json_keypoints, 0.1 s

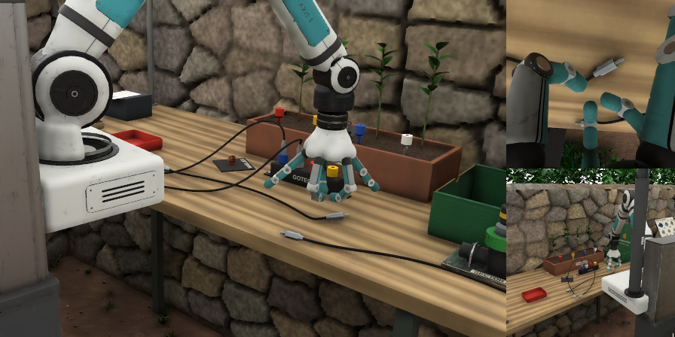R 522 -149 47, 0 0 -100, -63 -77 0, 24, tips 0 -20 132, 110 -36 132, 12 16 132, -12 16 132, -113 -37 129. Base. Camera -331 -832 476, 65 69 -33, 73 -68 4
{"arm": {"points": [522.8, -148.9, 167.0, 536.1, -131.9, 47.0, 508.5, -165.7, 47.0], "thumb": [0.0, -20.2, 131.6], "index": [110.5, -35.6, 131.5], "middle": [11.7, 16.0, 131.6], "ring": [-11.7, 15.6, 132.0], "little": [-112.6, -36.6, 129.4]}, "base": [0.0, 0.0, 0.000]}

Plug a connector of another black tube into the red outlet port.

{"arm": {"points": [522.6, -148.6, 166.7, 536.6, -130.8, 46.6, 507.5, -166.3, 46.7], "thumb": [0.0, -21.0, 132.4], "index": [113.2, -36.9, 128.8], "middle": [12.2, 16.7, 132.2], "ring": [-12.8, 16.8, 132.5], "little": [-112.6, -36.2, 129.3]}}
